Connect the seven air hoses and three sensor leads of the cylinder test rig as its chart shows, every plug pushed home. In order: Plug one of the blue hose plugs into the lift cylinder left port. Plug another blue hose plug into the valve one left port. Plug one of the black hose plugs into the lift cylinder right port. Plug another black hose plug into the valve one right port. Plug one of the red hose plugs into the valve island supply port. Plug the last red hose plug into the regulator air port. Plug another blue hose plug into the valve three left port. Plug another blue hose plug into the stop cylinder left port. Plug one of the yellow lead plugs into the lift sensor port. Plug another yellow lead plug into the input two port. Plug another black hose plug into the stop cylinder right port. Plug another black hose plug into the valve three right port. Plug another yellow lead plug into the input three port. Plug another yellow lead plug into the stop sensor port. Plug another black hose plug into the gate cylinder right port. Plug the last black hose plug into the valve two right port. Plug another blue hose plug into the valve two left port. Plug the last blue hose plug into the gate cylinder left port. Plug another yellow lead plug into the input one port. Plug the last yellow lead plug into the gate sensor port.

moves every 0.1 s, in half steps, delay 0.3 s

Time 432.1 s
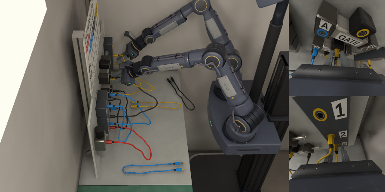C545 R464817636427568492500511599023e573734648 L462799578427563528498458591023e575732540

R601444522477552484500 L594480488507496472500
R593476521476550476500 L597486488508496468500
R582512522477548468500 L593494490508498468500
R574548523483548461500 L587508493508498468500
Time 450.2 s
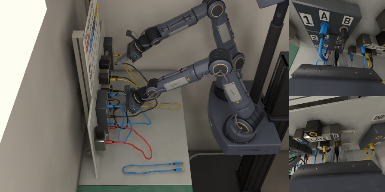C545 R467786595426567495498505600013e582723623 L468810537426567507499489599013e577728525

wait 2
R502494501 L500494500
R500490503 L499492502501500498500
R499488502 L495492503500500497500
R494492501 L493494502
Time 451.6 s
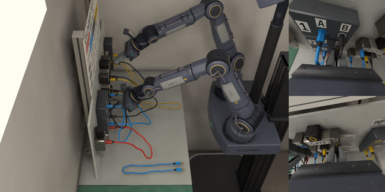C545 R464785595426567495498505600013e579725623 L464809538427568507499489599013e574729525

R483498502 L483502499
R484498500 L483500499
R482498501 L480502499
R476498501 L476502498
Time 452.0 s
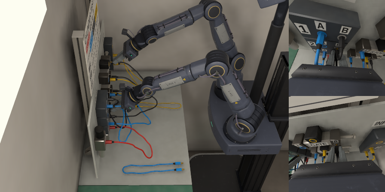C545 R462785595426567495498505600013e577726622 L463809538427568507499489599013e573730525

R473498501 L473502499
R470498502 L467502499
R476498501
hold
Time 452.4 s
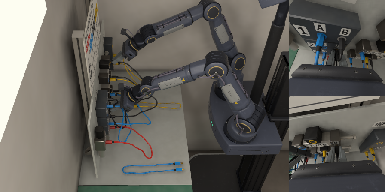C545 R462785595427568495498505600013e576726622 L462809538428569507499489599013e571731525

R477498500499500504500
hold
hold
R489498501 L486502499
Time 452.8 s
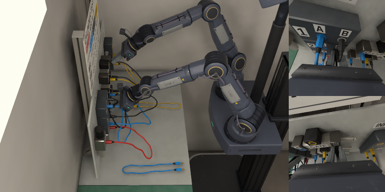C545 R461785595427568495498505600013e574727622 L462809538428569506498489599013e571731525

R497500500501500506510 L496502499502502504510
R499498502 L498502499500502503506
R499498502
hold
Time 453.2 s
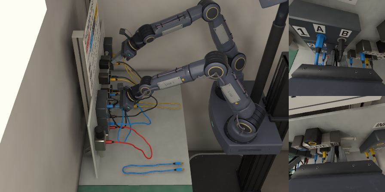C545 R461785595427568495498506600013e575727622 L462809538428569506498489599013e571731526

hold
L496500499
L496500499500500503500
L498496499
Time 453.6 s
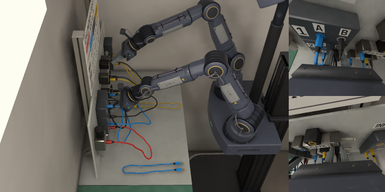C545 R460785595426567495498505600023e576726622 L462809538428569507499489599019e572730525

L504492498500500503500
L507490498500500503500
L508488499
hold
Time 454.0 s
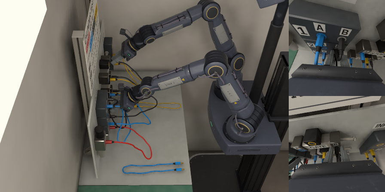C545 R460785595426567495498505600023e576726622 L462809538427568507499489599019e572730525

L506496499
hold
hold
hold
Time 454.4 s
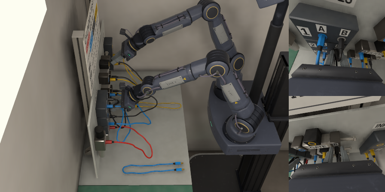C545 R460785595426567495498505600023e576726622 L463807538426567507499489599019e574729525

hold
hold
L502496501
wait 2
L503498500
hold
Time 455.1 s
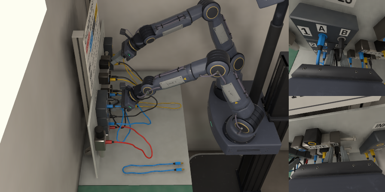C545 R460785595426567495498505600023e576726622 L463807538426567507499489599019e574729525

L503498500502500501481
hold
hold
hold
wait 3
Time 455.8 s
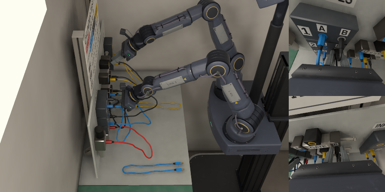C545 R460785595426567495498505600023e576726622 L463807538426567507499488599019e574729525

hold
L500498500
L497498500
L493498499
L490498500499500502500
L487498500
L486498499
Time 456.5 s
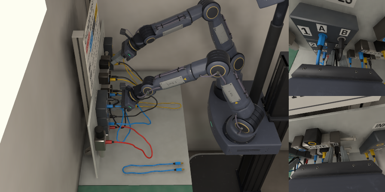C545 R461785595426567495498505600023e576726622 L463807538426567507499488599013e574729525

L483498499
L481498498
L480496499
L480496499
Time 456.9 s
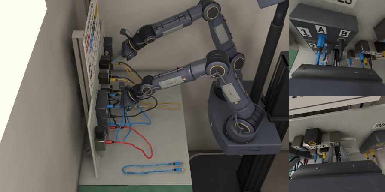C545 R461785595426567495498505600023e576726622 L462807538427568507499489599013e573729525

hold
hold
L490496500
L497496500501500506510
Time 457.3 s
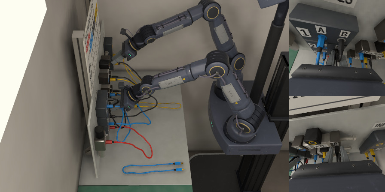C545 R461784595426567495498505600023e576726622 L462807538428569507498489599013e573730525

L498496499
hold
hold
hold
hold
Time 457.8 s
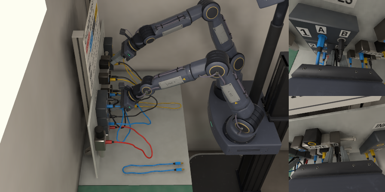C545 R460785595426567495498505600023e576726622 L462807538427568507499488599020e573729525

hold
hold
R506496499 L511490499504500501500
R510492500 L522480498510500500500
R518484499497500500500 L541464497516504500500
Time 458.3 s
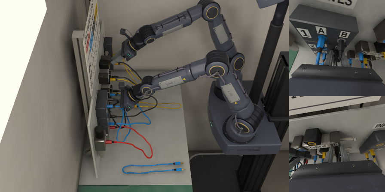C545 R460785595426567495498505600023e576726622 L462807538426567507499488599023e573729525

R526478500497500500517 L557452497517510501500
R533474501498502499500 L570446500511522499500
R540472501497502497500 L576450505504536495500
R548472500497504495500 L575456509496546492500
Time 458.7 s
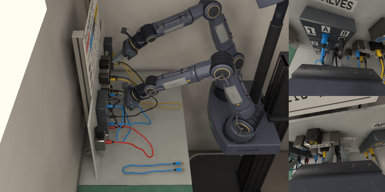C545 R462783595426567494498506600023e578725623 L467802537427567514500481598023e578727519

R554474500496506492500 L574458513492554491500
R560480502494510488500 L576462515492556491500
R566484501493512484500 L577470513493558492500
R570488500492512481500 L575490509493558492500
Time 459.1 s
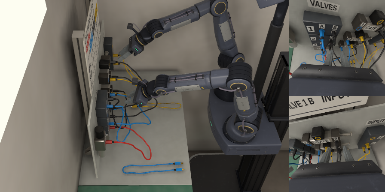C545 R471777595427569495501508600040e585722626 L482792538435569533525479594023e590723500

R571492498492512481500 L572512504495558491500
R568494496494512482500 L569534497496556489500
R565498493493512484500 L569546491496558489500
R562504490493514484500 L571550488498560490500
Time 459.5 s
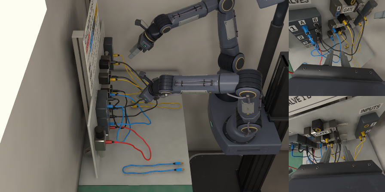C545 R485774595435576497510513599040e593720629 L498788540456574551560481578023e596724491

R558512485494514482500 L572548484499560492500
R552522477494512482500 L575544481501558493500
R545528472494510485500 L577540477501558493500
R544534468494510485500 L579538479501558493500
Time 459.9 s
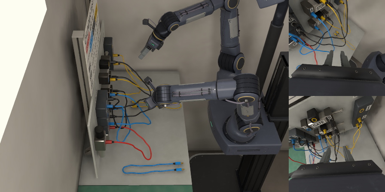C545 R498775594445583498521516596040e599719632 L512797538485577562585478548023e594726487

R540540466495512483500 L580538477502560491500
R539542465495512483500 L577538472503558493500
R539540465493512484500 L572542465505556494500e471516495
R540538466493512484500 L564548459505556494500
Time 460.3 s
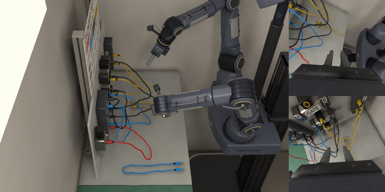C545 R507781588454589499531517594040e599719631 L528806533515577562596474508023e590728484

R541536469494512485500 L553552453507554495500
R539534467494512485500 L545558447507554495500
R540534466494512485500 L543562447505554497500
R539536467494514485500 L543564447505554497500
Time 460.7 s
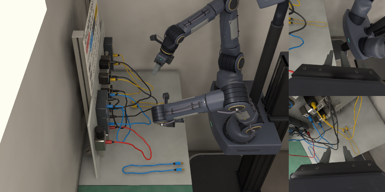C545 R515790580465594498541517589040e597719627 L542815525543573553590470468023e584732482

R538536469493514487500 L544564448505554497500
R539536467493512487500 L544566445505554497500
R539534467493512487500 L545564444507554495500
R539534467494514485500 L548564444508554496500
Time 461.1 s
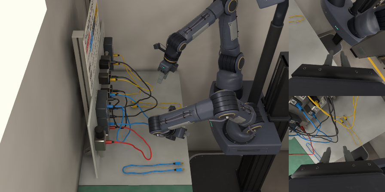C545 R523798573475597497552516584040e595719624 L551829514563569536570470435023e575739479

R537532470493514487500 L545560447507552498500
R525520482495508491500 L529538467504534498500
hold
L502500501
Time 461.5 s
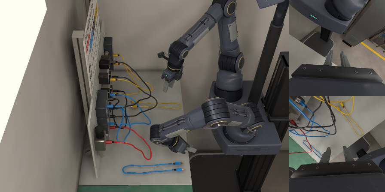C545 R530805566485599495561514578040e593719620 L560842502574566513539473412023e568746477

hold
hold
hold
hold
R502500504
